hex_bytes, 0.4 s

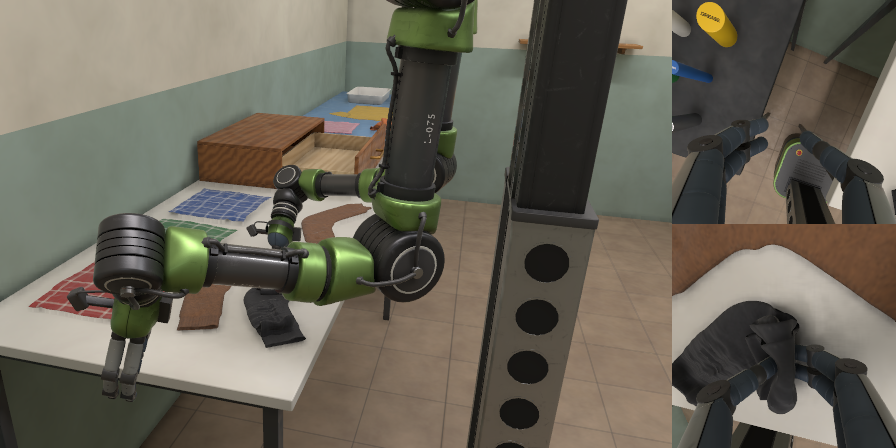R -117 617 1177, -5 97 -25, 20 25 95, 6, tips 0 -11 142, 12 12 144, -12 12 144. L -271 492 645, -21 98 -1, -3 0 100, 34, tips 0 26 145, 12 -25 147, -12 -25 147. Base. Camera 642, 1 37 93, 100 -3 0

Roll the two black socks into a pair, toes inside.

8027ED7F675780F7FBFFF8008008008008008008007F97F4800800800800800800BAE800800800800800800800800800800800800
